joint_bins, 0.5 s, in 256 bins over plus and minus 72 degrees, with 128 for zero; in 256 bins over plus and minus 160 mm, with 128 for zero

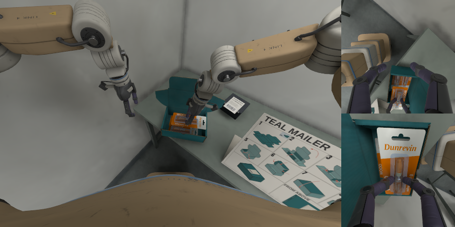R joints 104 12 -120 98 -50 8 8, 390 -84 130, 4 20 -98, -98 19 0, 16, tips 0 -16 146, 0 17 146. L joints 103 19 -98 95 -84 12 -15, 399 161 205, 0 -3 -100, 100 0 0, 53, tips 0 35 146, 0 -34 146. Torso joints 597. Base. Head 0 55. Camera 89 -1 605, 57 0 -82, 0 -100 0

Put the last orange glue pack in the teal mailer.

110 121 121 104 138 125 114 2 128 128 128 128 128 128 128 128 128 128 128 128 128 109 128 128 128 128 128 128 128 128 128 128 128 128
